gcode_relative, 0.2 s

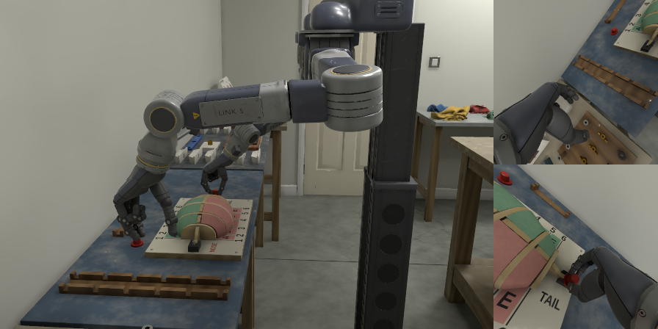R 412 -240 35, 0 0 -100, 100 0 0, 13, tips 14 30 124, 24 57 124, 6 59 124, -10 43 56, -22 41 51. L 414 457 202, -25 9 -97, -91 33 26, 66, tips 15 -6 124, 24 -87 126, 6 -88 125, -10 -40 66, -21 -39 60. Base. Camera 172 1220 553, 8 -96 -27, -100 -9 -1

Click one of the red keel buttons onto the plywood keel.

T1 G91 G1 X-0.2 Y-0.3 Z0.4 A0.0 B0.0 C0.0 S0.0
T2 G91 G1 X0.1 Y-0.3 Z0.1 A0.0 B0.0 C0.0 S66.4
